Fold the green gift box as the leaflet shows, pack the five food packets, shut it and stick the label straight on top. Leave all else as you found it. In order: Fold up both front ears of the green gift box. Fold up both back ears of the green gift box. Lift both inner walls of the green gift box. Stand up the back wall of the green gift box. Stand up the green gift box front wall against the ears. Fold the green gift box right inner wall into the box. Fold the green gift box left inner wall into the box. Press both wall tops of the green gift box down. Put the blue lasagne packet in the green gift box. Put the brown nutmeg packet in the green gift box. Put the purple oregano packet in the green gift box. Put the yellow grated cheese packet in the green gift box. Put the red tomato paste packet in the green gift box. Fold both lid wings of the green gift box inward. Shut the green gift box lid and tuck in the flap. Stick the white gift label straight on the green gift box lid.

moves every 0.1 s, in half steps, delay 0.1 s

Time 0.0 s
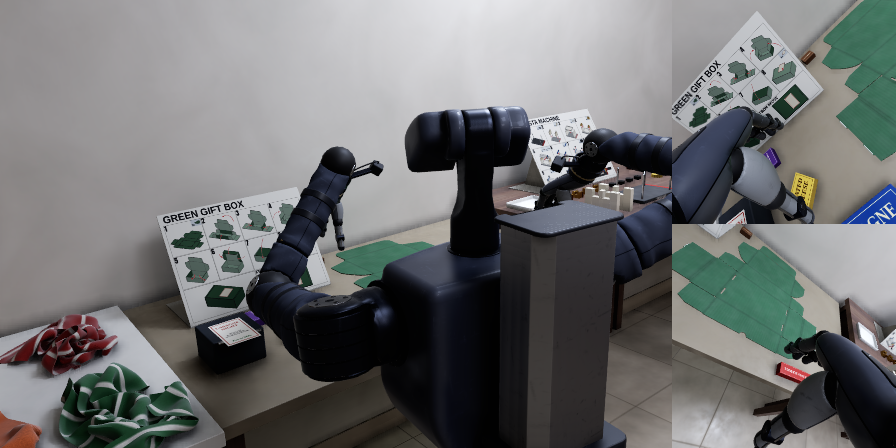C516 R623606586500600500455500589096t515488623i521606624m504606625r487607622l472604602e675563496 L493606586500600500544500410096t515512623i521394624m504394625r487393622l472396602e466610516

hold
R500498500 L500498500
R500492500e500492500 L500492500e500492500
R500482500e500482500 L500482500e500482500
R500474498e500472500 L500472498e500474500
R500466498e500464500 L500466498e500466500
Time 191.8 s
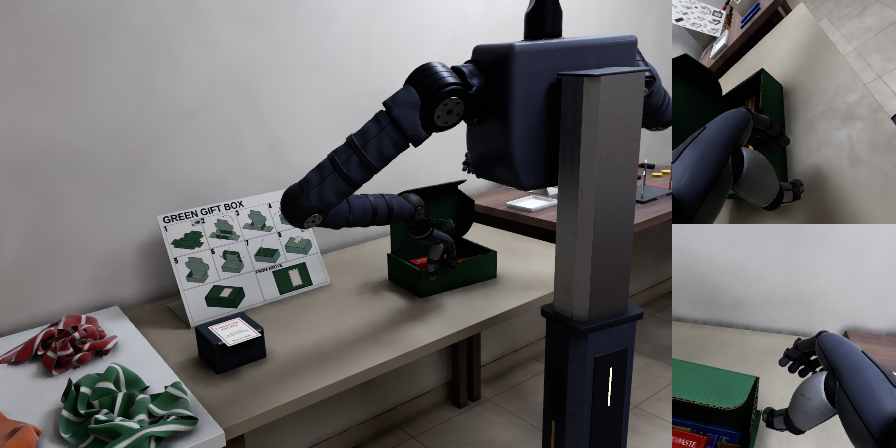C516 R594590681457590490468495594051t515514625i521580626m504580625r487581622l473582609e704553643 L563643610496600506426501433045t515483624i521423625m504423625r487423622l473421609e483574543

R420474483488480466500t500501500i500498500m500499500r500498500l500498500 L590544540501512506500e568562568
R413492472491486473500t500512498i500491499m500495499 L582538550e571554563
R416504467496492484500t500502500i500499500m500499500 L556526544e552532545
R427512464t500499500i500501500m500499500 L527514533e528514528
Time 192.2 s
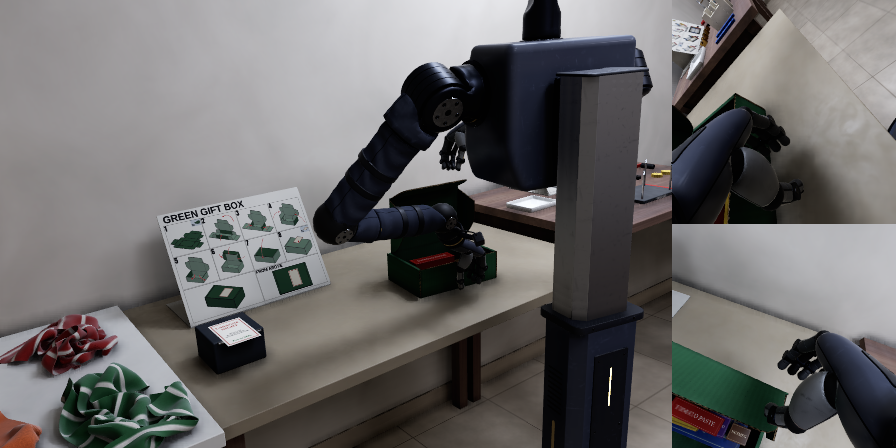C516 R577586676481596479456511589041t515520624i521575625m504577625r487578622l473580609e680551657 L582652619493599507421499439045t515483624i521423625m504423625r487423622l473421609e498588557

R454510474i500502500 L507504519e510502514
hold
L500500500
Ll499500500
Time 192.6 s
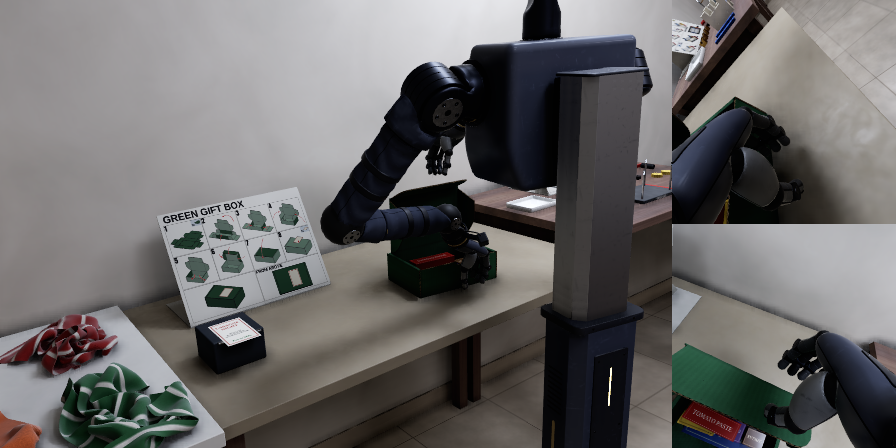C516 R569588672482596479456512589046t515517624i521577625m504578625r487578622l473580609e669553659 L583653622493599508421500438045t515483624i521423625m504423625r487423622l473421609e502590561

hold
hold
hold
hold
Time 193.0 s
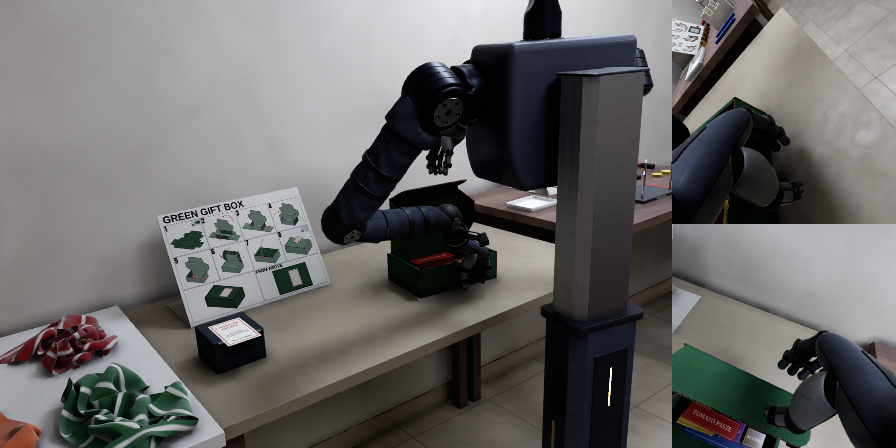C516 R569588672482596479456512589046t515517624i521577625m504578625r487578622l473580609e669553659 L583653622493599508421500438045t515483624i521423625m504423625r487423622l473421609e502590561

R500500500 Ll500499500
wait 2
R527496510506504499500 Ll499500500
R557494521513506495500
R578498526515510494500 L500498500
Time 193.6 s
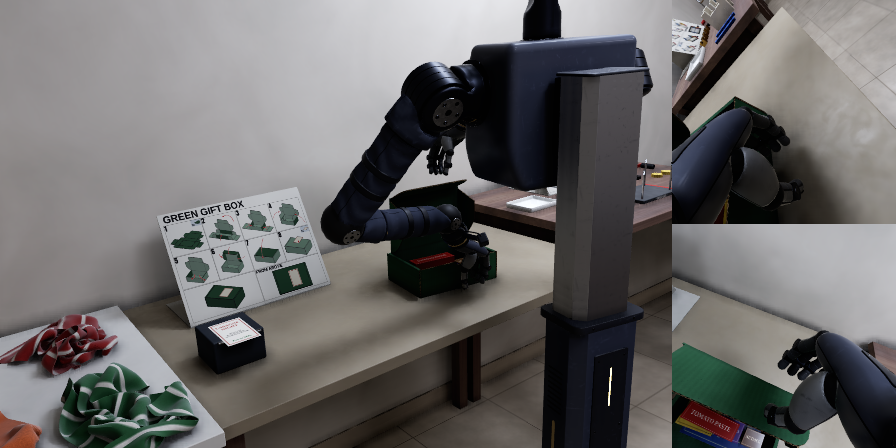C516 R571588673482596480457510590046t515517624i521577625m504578625r487578622l473580609e671553659 L583653622493599508421500438045t515483624i521423625m504423625r487423622l473420609e501590561

R585506528514512499500e575488479
R578528526509516504500
R565550521504518509500 L500500500l499500499
R547574513499520515500
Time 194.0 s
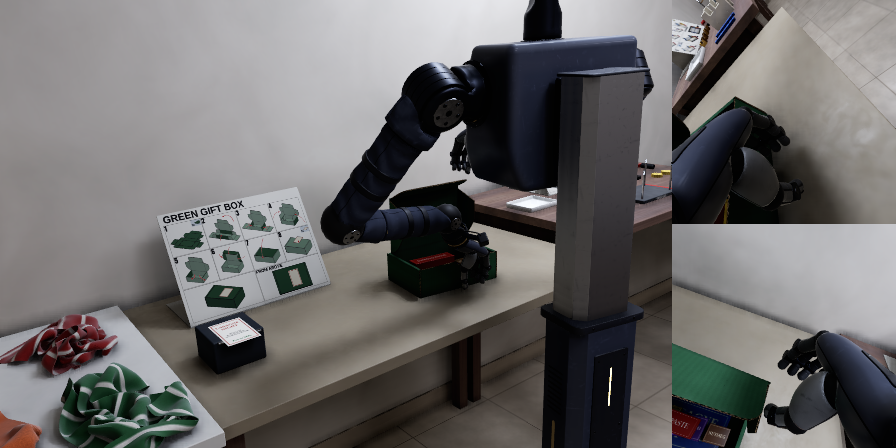C516 R590592680481598492467501595046t515517624i521577625m504578625r487578622l473580609e690552652 L583653622493599508421500438045t515483624i521423625m504423625r487423622l473421609e501590561

R530586505497518519500
R512584499496514517500 Ll499500500
R499572494497510511500 Ll500501500
R489542490e492518494 Ll500500501
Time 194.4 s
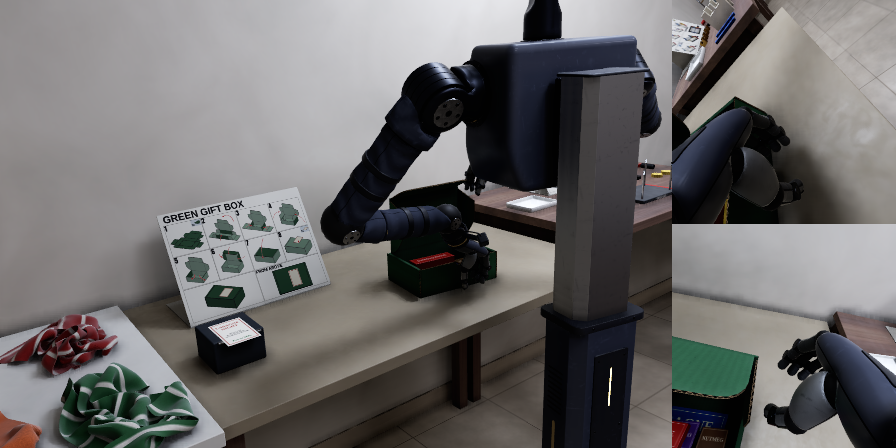C516 R595607681469595493478500598046t515517624i521577625m504578625r487578622l473580609e696559646 L583653622493599508421500438045t515483624i521423625m504423625r487423622l472421608e501590561

R483514488
R483500490
R489500490500500500500 Ll499500500
R492498494
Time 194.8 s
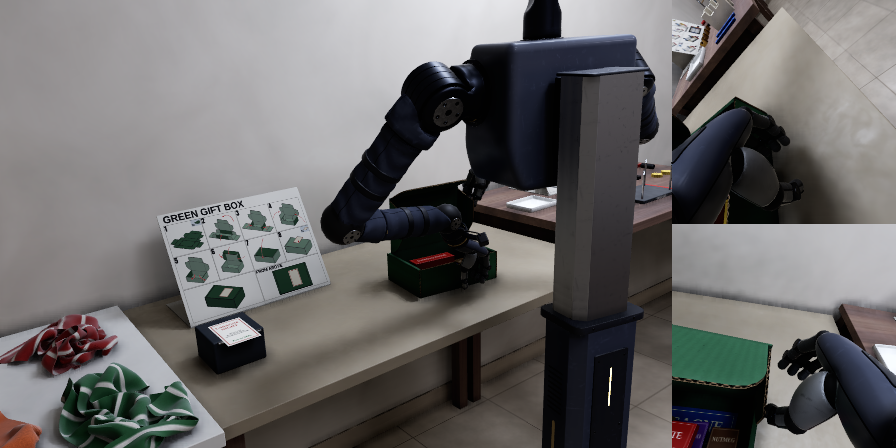C516 R592613679467594493480500598046t515517624i521577625m504578625r487578622l473580609e694562645 L583653622493599508421500438045t515483624i521423625m504423625r487423622l473421609e501589561

R495496497
R506474507501498498500 Ll500499500
R516448517502494491500
R508422517504488484500
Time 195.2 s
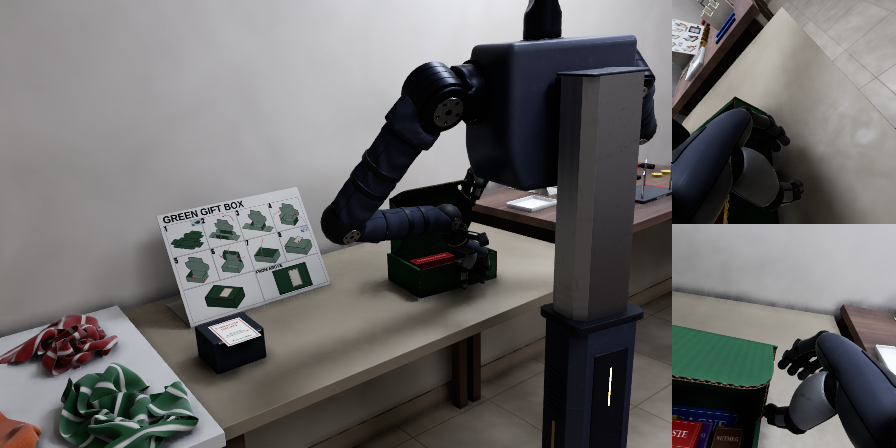C516 R592610678468594494480500598046t515517624i521577625m504578625r487578622l473580609e693561646 L583653622493599508421500438045t515483624i521423625m504423625r487423622l472421609e501589561

R491408506505482480500
R468416494502480483500e461458541
R446434482499480486500
R430460476492482494500
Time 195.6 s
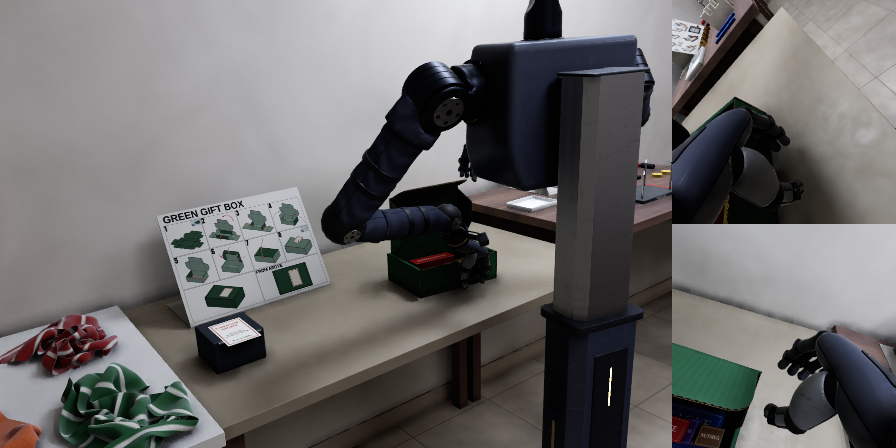C516 R591593680480598493468500595046t515517624i521577625m504578625r487578622l473580609e689552653 L583653622493599508421500438045t515483624i521423625m504423625r487423622l472420609e501590561

R419484471488486501500
R422500470487490505500
R433504471487492507500
R461504483
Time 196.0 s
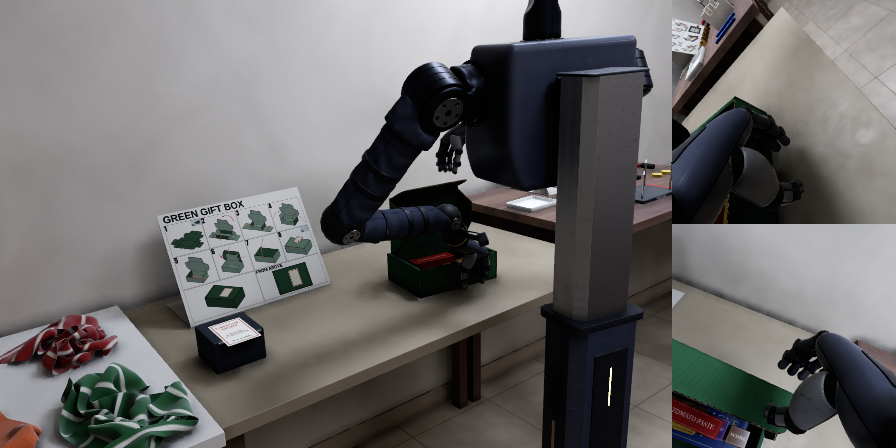C516 R573588673482597482457508590046t515517624i521577625m504578625r487578622l473580609e671553659 L583653622493599508421500438045t515483624i521423625m504423625r487423622l473420609e501590561

hold
R502500500500500500500 Ll500501500
hold
R500504500
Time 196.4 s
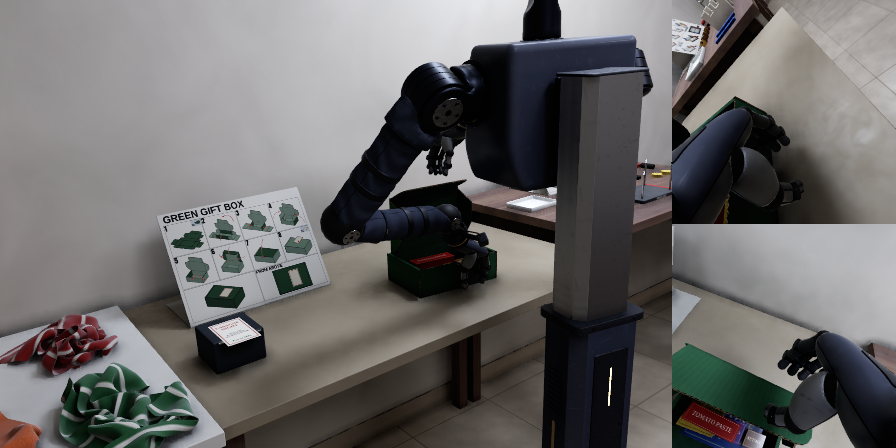C516 R569588671481596480456510589046t515517624i521577625m504578625r487578622l473580609e670554659 L583653622493599508421500438045t515483624i521423625m504423625r487423622l473420609e501590561

R500522498 L500500498
R500540498
R502548500e508516492
R503550497r500498500l500498500e508516492
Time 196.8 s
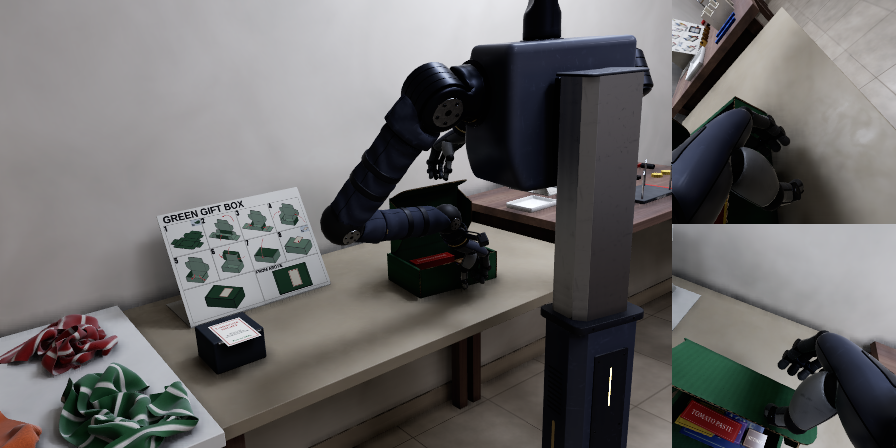C516 R569594671481596480456510589046t515517624i521577625m504578625r487578622l473580609e670557658 L583653622493599508421500438045t515483624i521423625m504423625r487423622l473421609e501590561

R506550492502500501500t500505500i500498500m500499500 L502500500
R507548488505500503500t500512499i500495500m500497500r500497500l500496500
R508536484509500504500t500520496i499490499m500495499
R513526476514500507500t501524494i499487498m500492499
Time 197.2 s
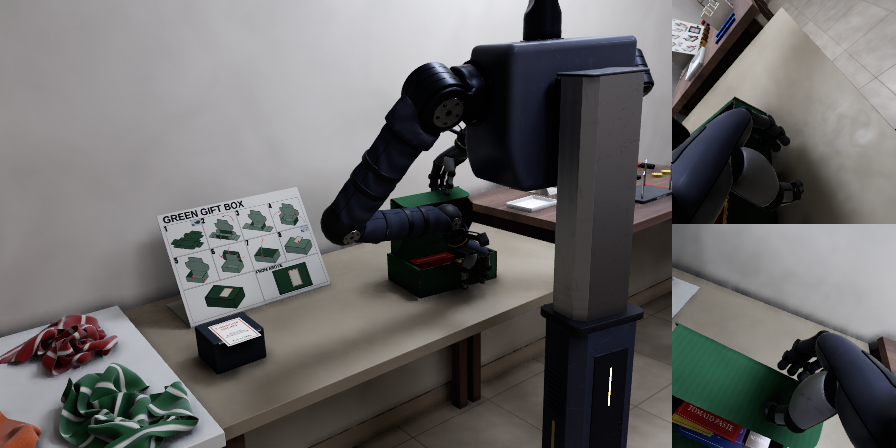C516 R571604669480596482456507589037t516523624i521574625m504576625r487575622l473577609e673561655 L583653622493599508421500438045t515483624i521423625m504423625r487423622l473421609e501590561

R518524465521500509500t500512497i500493498m500496499r500495500l500495500
R522528455526500512500t499500501i500498500r500492500l500493500
R525534453528500514500t499493502i500501501m500500501
R525538453529500516500t499495502r500498500l500498500
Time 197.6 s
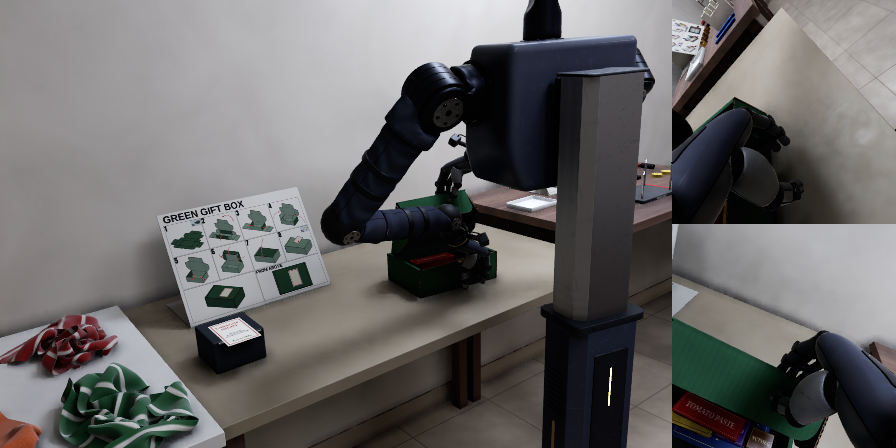C516 R574608663474596496456491589023t516532622i521569624m504571624r487570622l473572610e679566651 L583653622493599508421500438045t515483624i521423625m504423625r487423622l473421609e501590561

R522542455529500516500t500501499i500500499m500501500r500501500l500502500e536542452
R521546458531500515500t500505498r500503500l500504500e531542449 L497498497
R518548465533500517500t500502498i500502499m500502499r500504500l500505500e527544444 L490490476
R515550469533500517500t500503500i501500500m500500499r500501500l500502500e523542445 L478480454500498500500t500496500i500504500m500504500r500504500l500504500
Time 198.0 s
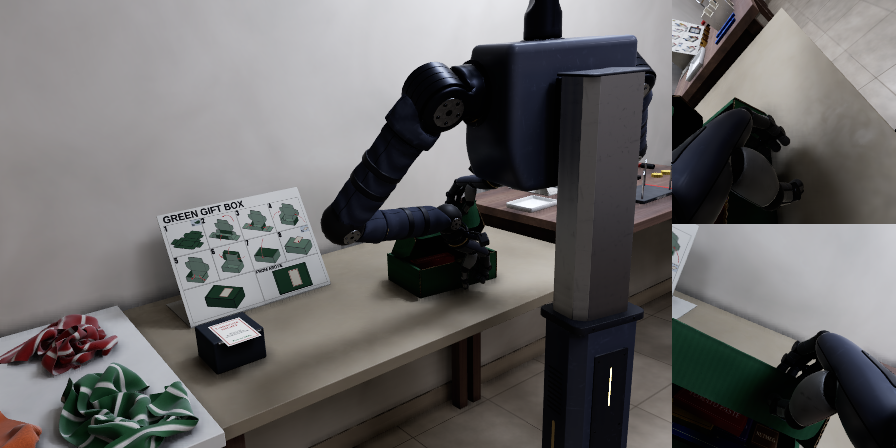C516 R578615654463591517458467584027t517529623i521570624m504572624r487571622l473572610e686575640 L583653621493599508421500438045t515483624i521423625m504423625r487423622l473421609e501590560

R512550474528502514500t500501500i500501500m500501500r500502500l500502500e515536451 L458472448500496498500i500505500m500505500r500505500
R509546479524500513500t499501500r500501500 L439466451497494497500t500496500i500505500m500505500r500505500l500505500
R505540486519500510500 L424462461495492495500t500497500i500504500m500504500r500504500l500504500
R504534491516500508500 L418462467493492496500t500497500
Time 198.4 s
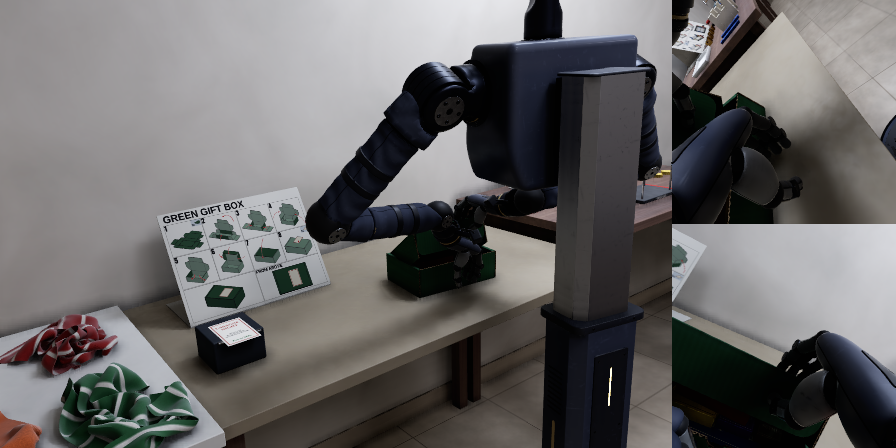C516 R581624648453581536462445575030t517529622i521572624m504574624r487575622l473575610e690583630 L575647611494600507423500436036t515479624i521428625m504428625r487427622l473425609e492584550

R504528493516500508500t499503500i500499500r500499499 L415460472493490496500m500501500
R504526491516500508500t499502500i500499500m500500499r500500499l500502500 L413460474495490495500t500490498i500505499m500502499
R504526491512502507500 L413462482494488493500t500499500i500501500m500501500
R506526490507502504500t499499500i500502500m500503500r500503500l500504500 L414466494492488492500t500494499i500504499m500502500
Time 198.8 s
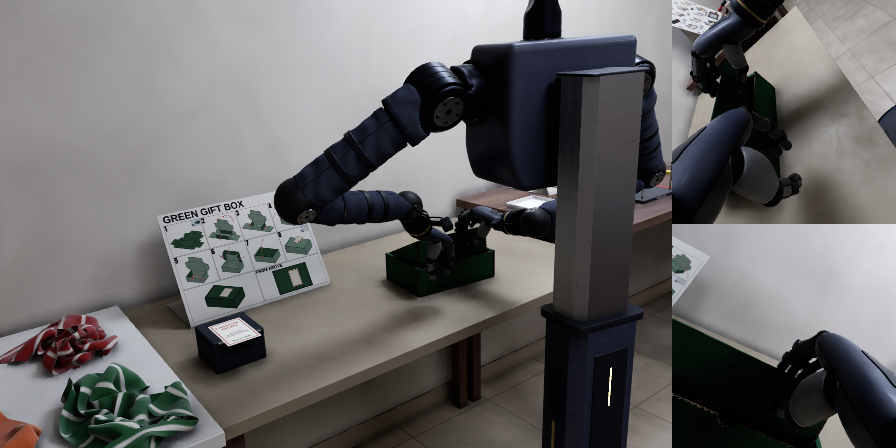C516 R582630646449573545466434567031t516528623i521573624m504575624r487576622l473576610e690587625 L556638604498600503428500431028t516474624i521432625m504431625r487430622l473428609e479568538

R510524489506504499500t499485501i500513501m500512501r501509500l500508500 L415472515492486492500t499504501i500498501m500499501
R516522490502508491500t499488501i500507501m500506501r501504500l500503500 L415476533492484492500
R514516488492510483500t499479500i500511500m500509500r500509499l500508499 L422480542491484490500
R509506485482512478500t500492500i500503500m500502500r499502500l499503500e493506498 L430484544491484490500i500499500
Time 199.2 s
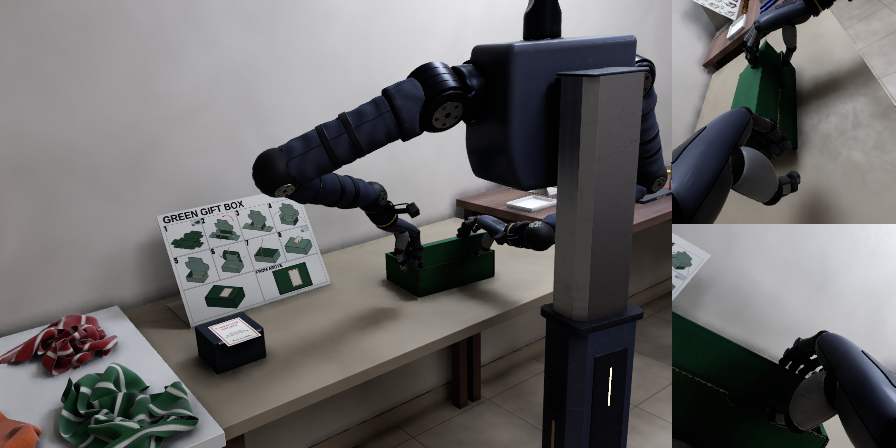C516 R584635644451572550467432566052t515517624i521583625m504584625r488584622l473583610e690589621 L538631606504600497436501423028t515474624i521432626m504431625r487430622l473428609e472553533

R508504482477510475500t500490500i500511499m500509500r499509499l499510498e490504502 L444488539492486492500
R506508482477508475500i500508500m500508501r500508500 L458490529494490493500
R505512486484504483500m501507500r500507500 L477494516497494497500
R504518491490502492500i500500501r500501500l500501500
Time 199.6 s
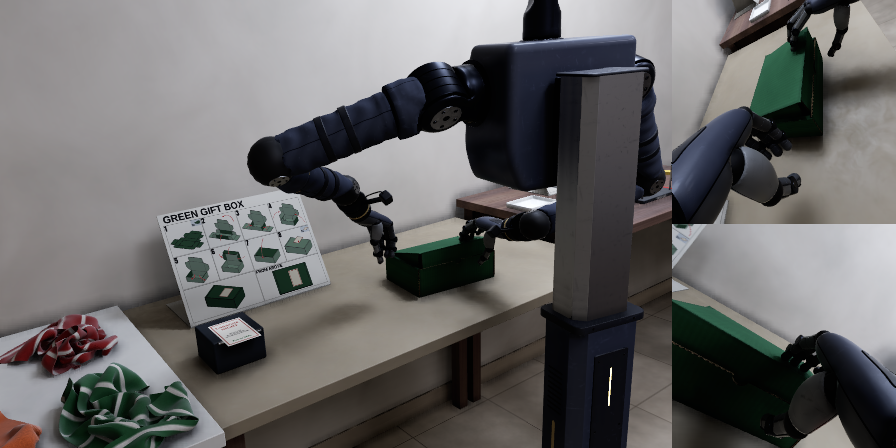C516 R587637640469586541462449577075t515504624i521594625m504595625r487594621l472592608e688590621 L525628614511599492444500417030t515476624i521431626m504431625r487430622l473428609e471549535

R503524495495500497500m501500500r500497500
R501526496i499497500m500498500
R501524496i499497500m500497500
R501520498i500497500m500496500r500498500
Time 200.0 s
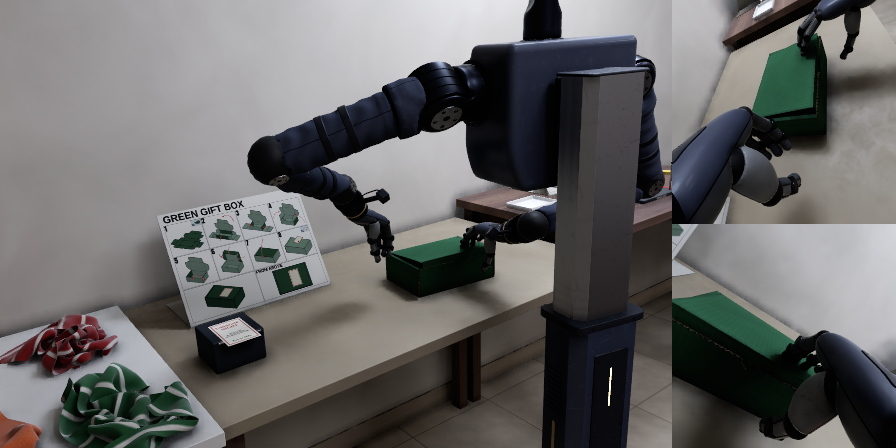C516 R587642638472588537460454580079t515502624i521595625m505598625r487594621l472593608e687591620 L524628615512599492445500417030t515476624i521431626m504431625r487430622l473428609e470549535

R502516500i500497500
R500504500i500497500m499495500
R500484500
R500468500i500499500m499496500e503492512
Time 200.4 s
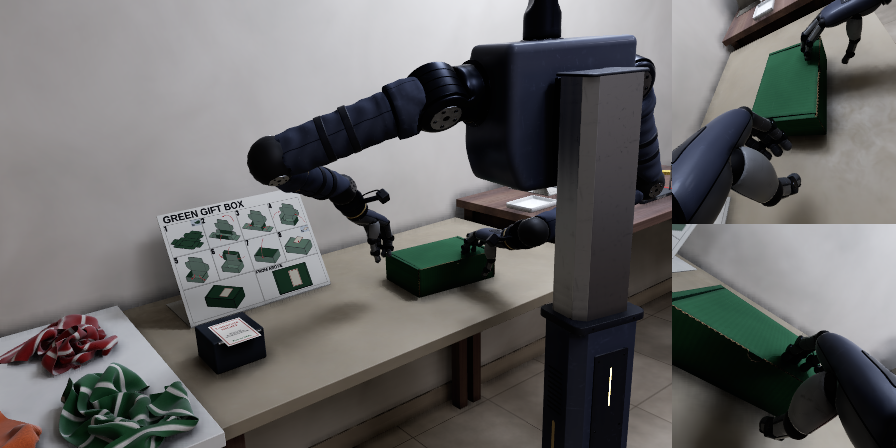C516 R588645638472588537460454579076t515502624i521592625m504595625r487592621l472593608e687592619 L524628615512599492445500417030t515476624i521431626m504431625r487430622l473428609e470549535

R500474500
Rm500499500
R500500500
hold
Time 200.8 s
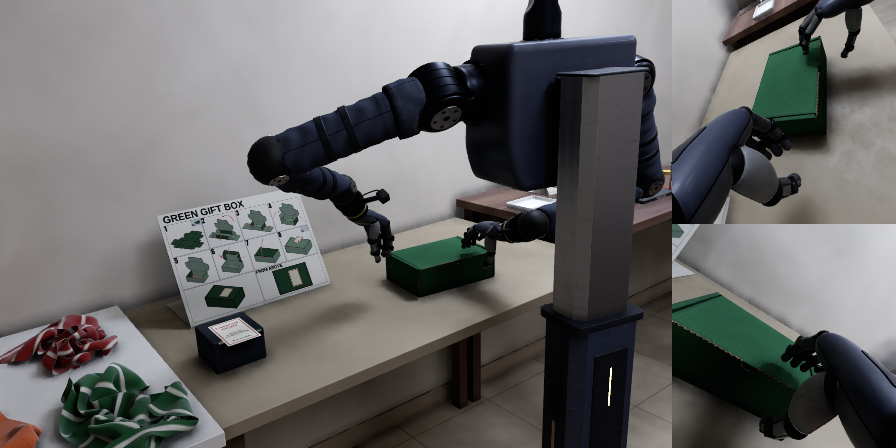C516 R588641638472589537460454580074t515502624i521591625m504591625r487592621l472593608e688591620 L524628615512599492445500417030t515476624i521431626m504431625r487430622l473428609e471549535

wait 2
Le504512493
Le507520488
Le509522487
Le508518490
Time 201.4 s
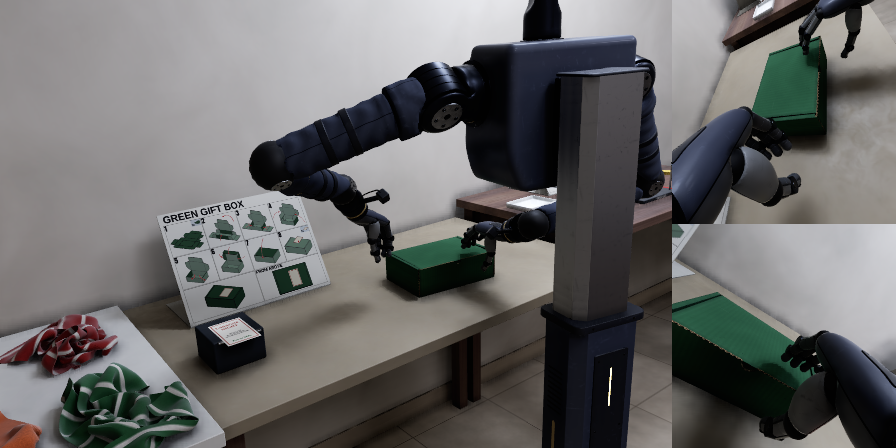C516 R588641638472589537460454580074t515502624i521591625m504591625r487592621l472593608e688591620 L524628615512599492445500417030t515476624i521431626m504431625r487430622l473428609e471551533

Re509510471
Re517520442
Re518522430
R500498500500500500500e512522425
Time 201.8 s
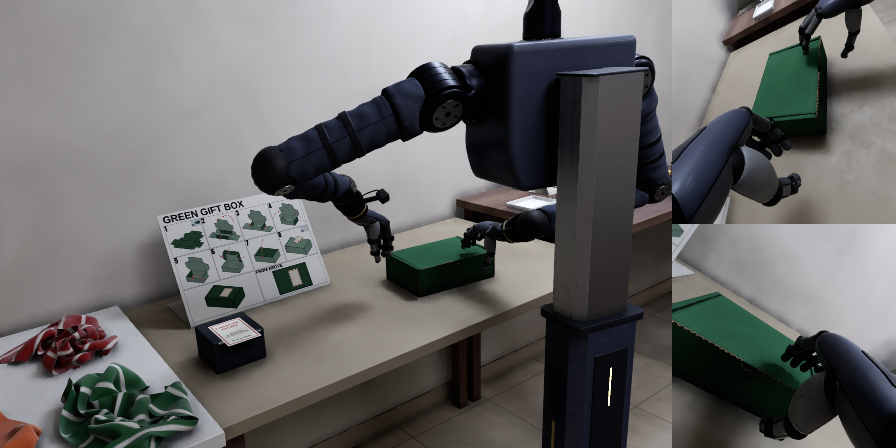C516 R588641638472589537460454580074t515502624i521591625m504591625r487592621l472593608e689593614 L524628615512599492445500417030t515476624i521431626m504431625r487430622l473428609e472553532

Re508520422
Re503518421
Re499518420
Re494516417
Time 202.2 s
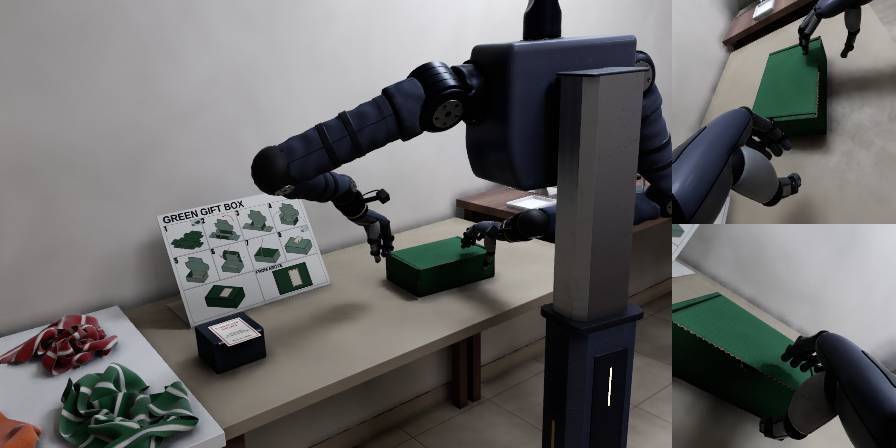C516 R587641638472589536460455580074t515502624i521591625m504591625r487592621l472593608e691597598 L524628615512599492445500417030t515476624i521431626m504431625r487430622l473428609e472553532

Re487512415
Re481508414
Re475506416
Re469504417
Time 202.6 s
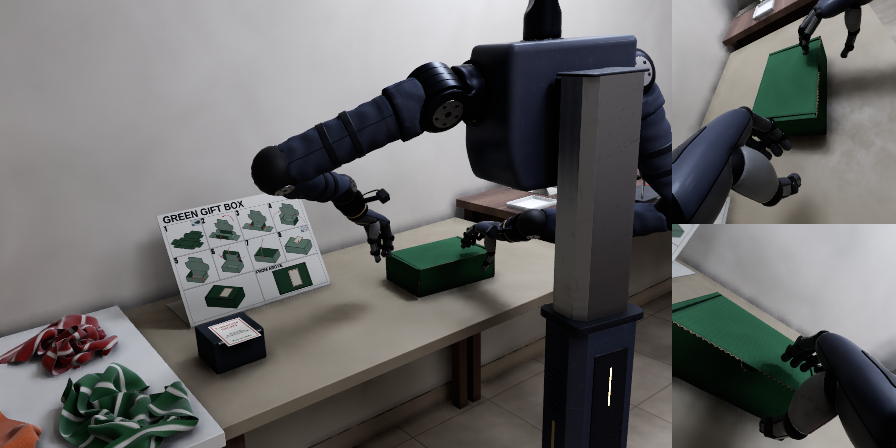C516 R588640638472589536460455580074t515502624i521591625m504591625r487592621l472593608e689600579 L524628615512599492445500417030t515476624i521431626m504431625r487430622l473428609e472553532

Re463500418
Re460498421
Rt500503500i500498500m500498500r500497500l500498501e458494428 Lt500499500i500502500m500502500r500502500l500501500
R504484509500496498500t500512500i500489500m500490500r500489500l500490501e488498476 L485492479502494501500t500498500m500501500r500504500l500504500
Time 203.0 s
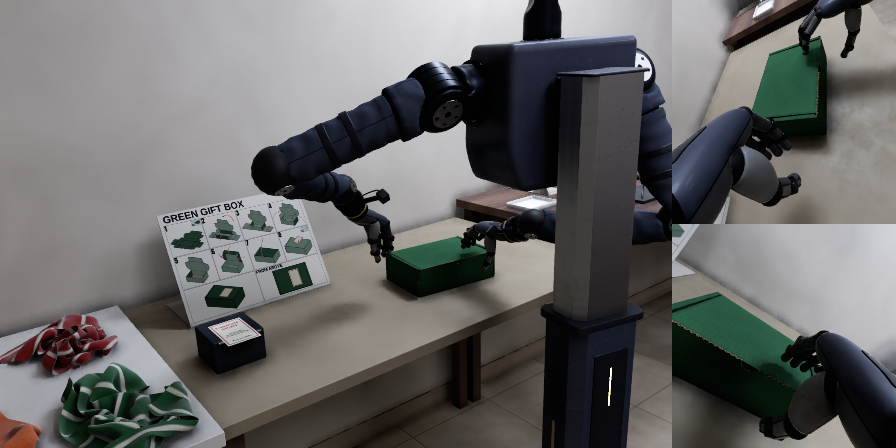C516 R588641638472589536460455580074t515503624i521591625m504591625r487592621l472593608e681600562 L524628615512599492445500417030t515476624i521431626m504431625r487430622l473428609e472553532

R511464520497490497500t500514500i500487500m500488500r500487500l500488501 L461482452507486502500t501490498i500506499m500503499
R524460539492478494500t500513500i500488500m500488500r500488500l500488500 L443472429511478503500t500497500i500503500m500503500
R535470559485464489500t500510500i500488500m500488500r500488500l500488500 L434466415513474503500t501493499i500505499m500503499
R542480572482454486500t500509500i500488500m500488500r500488500l500488500 L431466412513472503500t500504501i500499500m500499500
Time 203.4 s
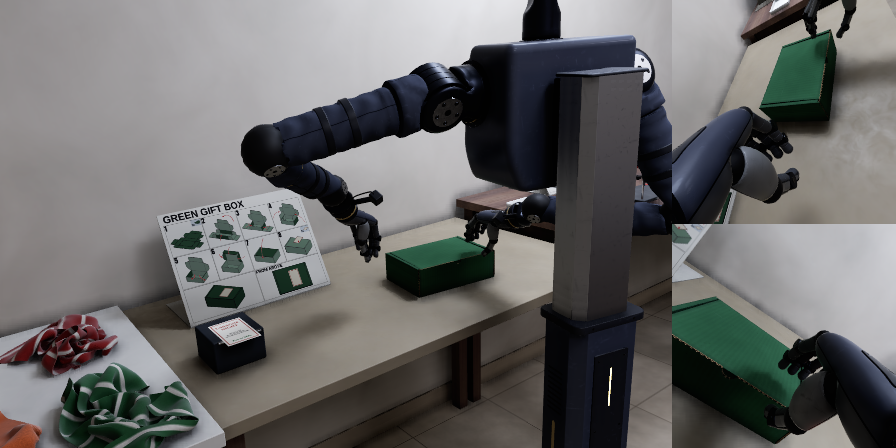C516 R591634644472591529449460576044t515518624i521576625m504577625r487577621l472578609e686600569 L515623603510599500455504411020t515470624i521436625m504434625r487434622l473432609e471542521

R544486578482452484500t500509500i500488500m500488500r500488500l500488500 L431468414513472503500t500502501m500500501
R543488576482454484500t500509500i500490500m500488500r500490500l500495500 L434470417513474503500m500500501e520376474
R540490569483460488500t500509500i500495500m500495500r500495500l500495500 L443474426511478503500m500501500
R536490561485466489500t500499500i500499500m501500500r500497500l500496500 L447480435509480502500
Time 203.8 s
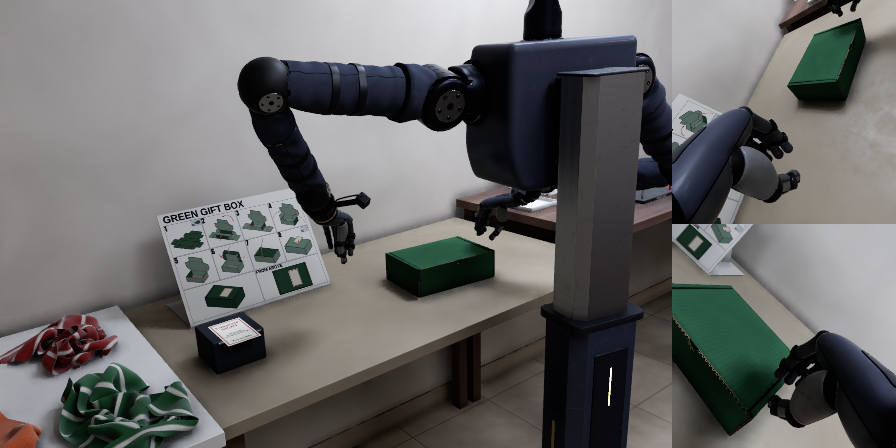C516 R600631659476597508421476557018t515529624i521562626m504562625r487562621l472566609e705583612 L500616585506599512474513404022t515471624i521435625m504434626r487434622l473432609e474513509

R535492557487468489500t501506498i500494498m501498499 L449484436511480501500
R535492557487470489500t500504500i500498500m500497500 L448490430513476503500
R532492556487470489500t501509498i500496499m500498499e486464545 L447496429513472503500
R527492551487470491500t501517494i500492497m500496498e480490528 L442502422516466504500
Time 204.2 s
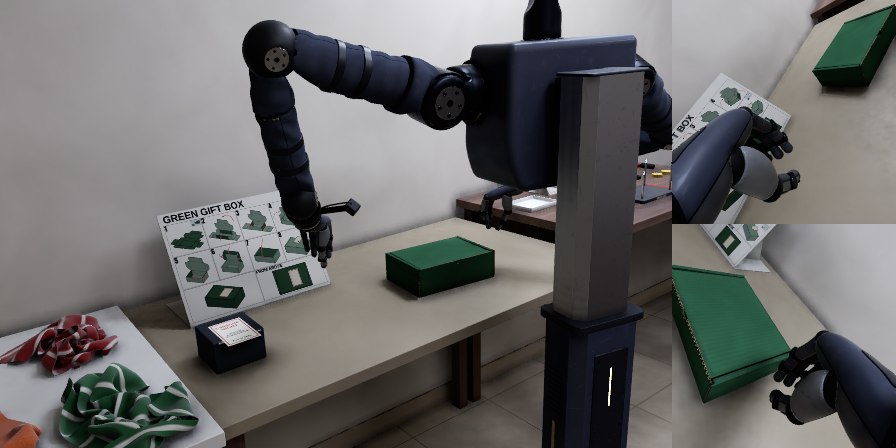C516 R608630671485599494408488538010t515534624i521558625m504560625r487560621l472562609e707564633 L488613571502598522491522403022t515471625i521435625m504435625r487434622l473432609e478499509

R521492542488472493500t500499500i500501500m500500501 L432508408520460505500
R516492531493480496500t500502500i500499500m500499500 L426514399522454507500
R507496513498490499500t499492503i500505502m500502501 L425518397522452507500
Rt500500501i500500501m500499500 L426518401522454507500
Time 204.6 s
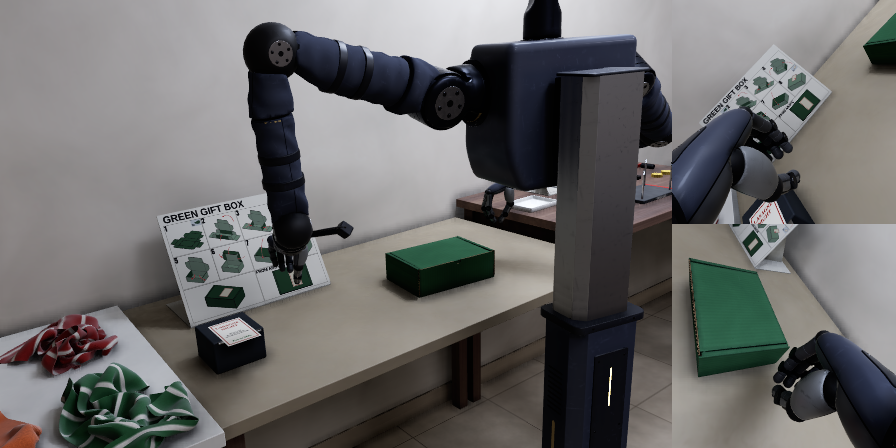C516 R613628679491598484403494522002t516540622i521556624m504558624r487560621l472562609e703563638 L473614551489593535520537409022t515471625i521435625m504435625r487434622l473432609e478499507

Rt499495502i500503501m500501501 L431518406522456505500
R500500500t500497501 L441516420517462504500
L454514439514470505500
L470510462509480504500
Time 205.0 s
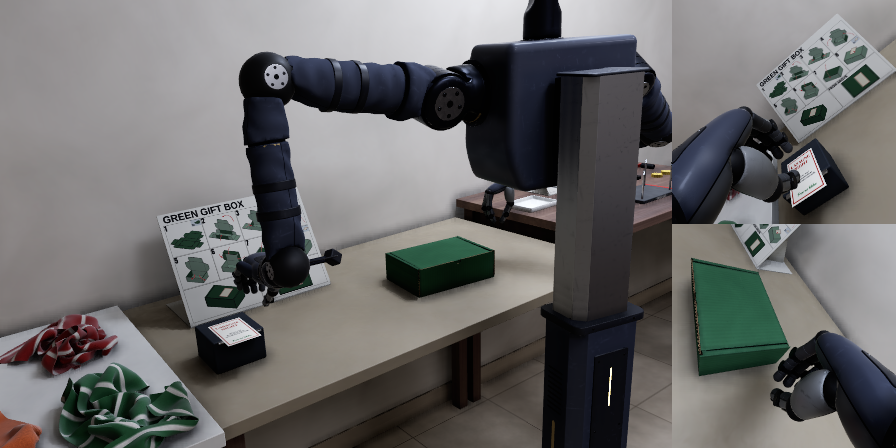C516 R613628678491598485403495522009t515535624i521559625m504559625r487560621l472562609e703563638 L458617532474586543543550425022t515471625i521435625m504435625r487434622l473432609e476511507

L488506484502490501500
L500504498500496500500
hold
L500500500
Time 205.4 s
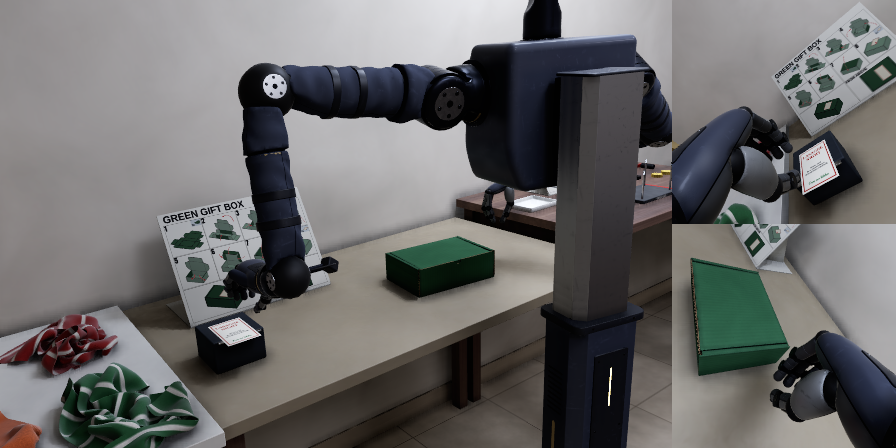C516 R613628679491598485403495522010t515535624i521559625m504559625r487560621l472562609e703563638 L455618529470585544548553430022t515471625i521435625m504435625r487434622l473432609e475515507

L498508499503500503500
L496524499510500508500
L494540499519500512500
L494550499525500517500
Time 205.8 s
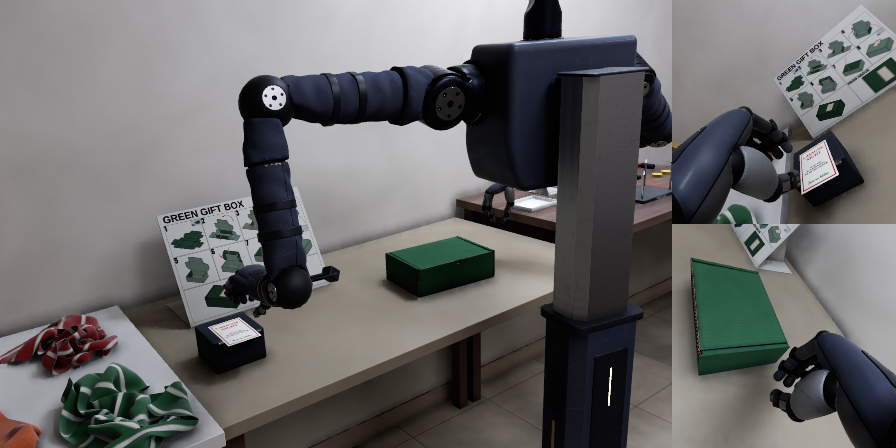C516 R613628679491598485403495522010t515535624i521559625m504559625r487560621l472562609e703563638 L454621529467581548545559433022t515471625i521435625m504435625r487434622l473432609e474520507

L494556499525500519500
L492558502525500519500
L490556509525500517500
L483556516522498515500
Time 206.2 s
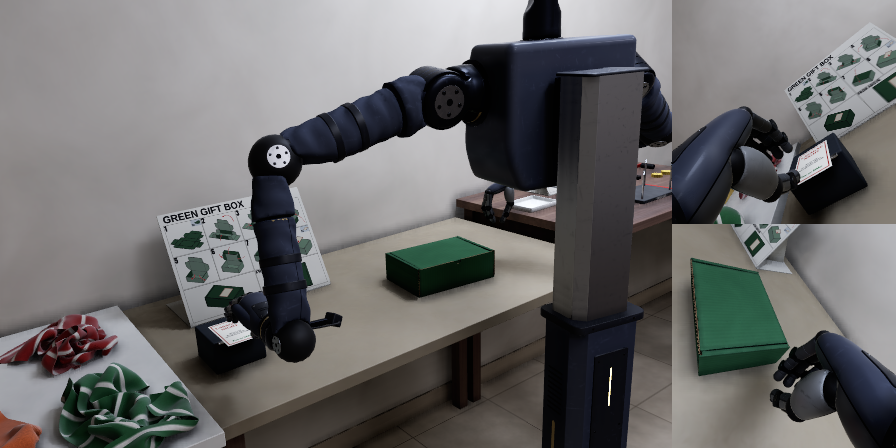C516 R613628679491598485403495522010t515535624i521559625m504559625r487560621l472562609e703563638 L452633530458565563536576446022t515471625i521435625m504435625r487434622l473432609e475545511

L479550524517498512500
L477540532511498510500
L477526532505498505500
L481512525
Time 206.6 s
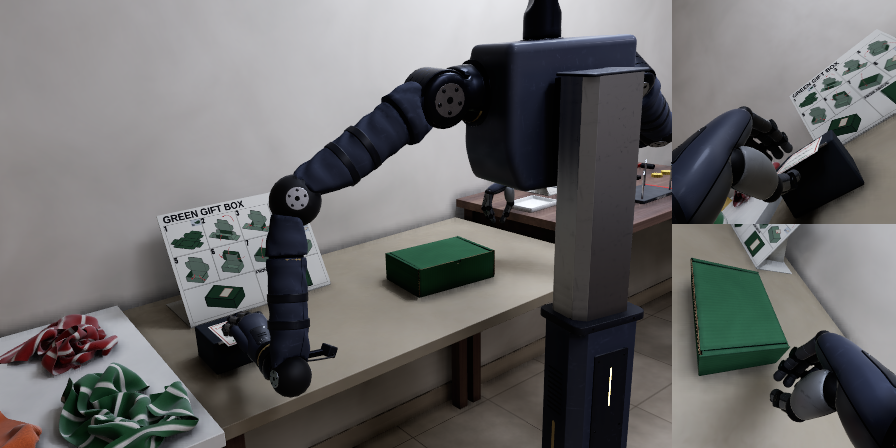C516 R613628679491598485403495522010t515535624i521559625m504559625r487560621l472562609e703563638 L448642536453553570530585456022t515471625i521435625m504435625r487434622l473432609e482564514

L489504515
L495502505
hold
hold
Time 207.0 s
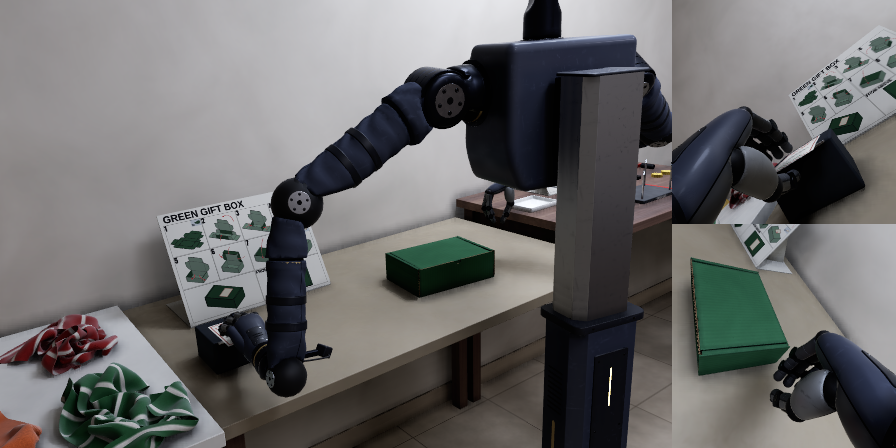C516 R613628679491598485403495522010t515535624i521559625m504559625r487560621l472562609e703563638 L445643539452553570530585456022t515471625i521435625m504435625r487434622l473432609e482566515

Lt500495500i500504500m500505500r500505500l500505500
hold
Lt500495500i500504500m500505500r500505500l500505500
Lt500495500i500504500m500505500r500505500l500505500
Lt500495500i500504500m500505500r500505500l500505500
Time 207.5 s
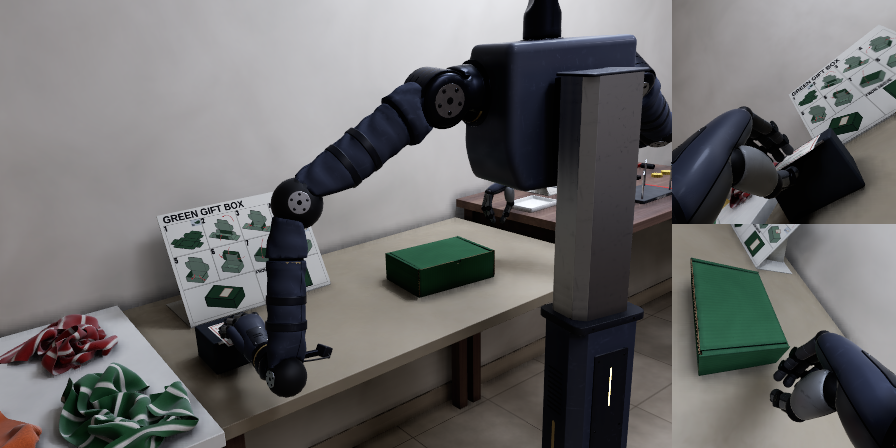C516 R613628679491598485403495522010t515535624i521559625m504559625r487560621l472562609e703563638 L445643539452553570530585456013t515467625i521439625m504440625r487439622l473437609e482566515

Lt500495500i500504500m500505500r500505500l500505500
Lt500495500i500504500m500505500r500505500l500505500
Lt500495500i500505500m500501500r500505500l500505500
Lt500495499i500505500r500504500
